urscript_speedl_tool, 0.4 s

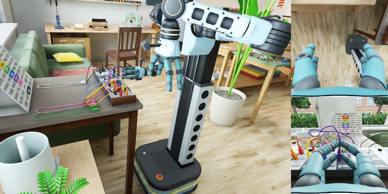R -100 419 1111, -90 0 -43, -43 0 90, 0, tips 19 -7 132, 19 9 132, -19 10 131, -19 -12 131. L 81 234 598, 0 100 0, -43 0 90, 112, tips 19 66 131, 19 -66 131, -19 -66 131, -19 66 131. Base. Camera 525, 4 46 89, 100 -8 0

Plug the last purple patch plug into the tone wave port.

speedl(in_tool([-0.022, 0.002, -0.003, 0.00, 0.01, -0.11]), a=5) # right
rq_move(255) # right
set_thumb([0.000, 0.000, 0.000]) # right
set_index([0.000, 0.000, 0.000]) # right
set_middle([0.000, 0.000, 0.000]) # right
set_ring([0.000, 0.000, 0.000]) # right
speedl(in_tool([0.000, 0.000, 0.000, 0.00, 0.00, 0.00]), a=5) # left
rq_move(0) # left
set_thumb([0.000, 0.000, 0.000]) # left
set_index([0.000, 0.000, 0.000]) # left
set_middle([0.000, 0.000, 0.000]) # left
set_ring([0.000, 0.000, 0.000]) # left
set_base([0.000, 0.000, 0.000])
